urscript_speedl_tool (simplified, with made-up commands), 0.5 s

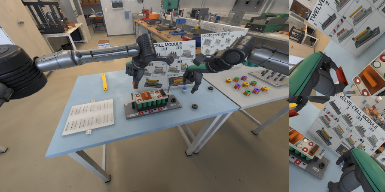R 203 291 389, -6 100 0, -26 -2 96, 33, tips 15 14 124, 15 79 125, 6 44 74, -10 40 66, -21 39 59. L -51 293 430, -26 96 -4, 18 1 -98, 21, tips 14 -22 124, 14 -71 125, 6 -45 63, -10 -43 56, -22 -42 51. Base. Head 6 35. Camera 450, -1 67 74, 100 1 0

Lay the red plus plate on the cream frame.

right: speedl(in_tool([-0.002, -0.001, 0.000, 0.00, -0.01, 0.01]), a=5)
right: rq_move(167)
right: set_thumb([0.000, 0.000, 0.000])
right: set_index([0.000, 0.000, 0.000])
right: set_middle([0.000, 0.000, 0.000])
right: set_ring([0.000, 0.000, 0.000])
right: set_little([0.000, 0.000, 0.000])
left: speedl(in_tool([0.029, 0.058, 0.039, -0.03, 0.00, -0.10]), a=5)
left: rq_move(239)
left: set_thumb([0.000, 0.000, 0.000])
left: set_index([0.000, 0.000, 0.000])
left: set_middle([0.000, 0.000, 0.000])
left: set_ring([0.000, 0.000, 0.000])
left: set_little([0.000, 0.000, 0.000])
set_base([0.000, 0.000, 0.000])
set_head([0.00, 0.00])
